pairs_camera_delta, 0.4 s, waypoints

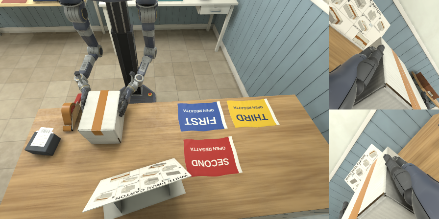R -402 -48 949, 93 32 -17, -36 78 -52, 30, tips 56 104 75, 27 144 97, 4 154 101, -18 145 97, -40 123 85. L -317 -48 954, -91 34 -25, -42 -77 48, 29, tips 55 -104 75, 27 -143 96, 5 -153 102, -18 -145 97, -40 -124 84. Base. Camera 1745, 3 -54 -84

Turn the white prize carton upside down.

R: position x=+8 y=+0 z=+1 rotation rx=-0.1 ry=-0.1 rz=+0.0 grip=-1 thumb thumb_x=+0 thumb_y=+0 thumb_z=+0 index index_x=+0 index_y=+0 index_z=+0 middle middle_x=+0 middle_y=-1 middle_z=+1 ring ring_x=+0 ring_y=+0 ring_z=+0 little little_x=+0 little_y=+0 little_z=+0 | L: position x=-7 y=+0 z=+0 grip=-1 thumb thumb_x=-1 thumb_y=+0 thumb_z=+0 index index_x=+0 index_y=+1 index_z=+1 middle middle_x=+0 middle_y=+0 middle_z=+0 ring ring_x=+0 ring_y=+0 ring_z=+0 little little_x=+0 little_y=-1 little_z=-1 | base forward=+0 left=+0 turn_left=+0.0
